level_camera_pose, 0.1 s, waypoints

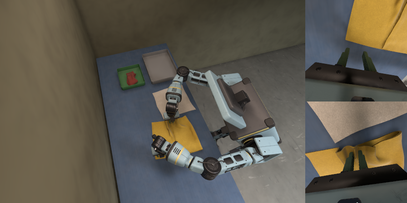R 97 1349 707, 5 100 0, 98 -5 19, 14. L 12 1277 420, 7 100 1, 98 -7 21, 40. Base. Camera 2179, -3 83 55, 100 4 0
R524837427505600500598495519014 L503819355507600501598493521040 B500500500

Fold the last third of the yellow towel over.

R523837427504600500598496519030 L503820355508600501597492521040
